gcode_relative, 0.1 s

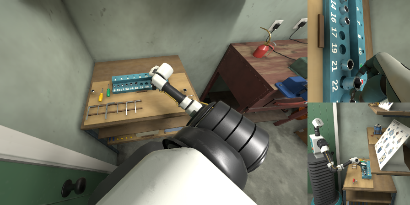R 470 -484 85, 10 -51 -86, 98 19 0, 15, tips 15 26 124, 16 66 125, 7 45 62, -10 42 56, -22 41 51. Base. Head -43 55. Camera 44 -54 658, 42 -38 -82, -68 -74 0

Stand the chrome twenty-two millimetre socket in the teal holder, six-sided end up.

G91 G1 X0.6 Y0.7 Z-1.8 A-0.2 B-0.2 C0.0 S0.3
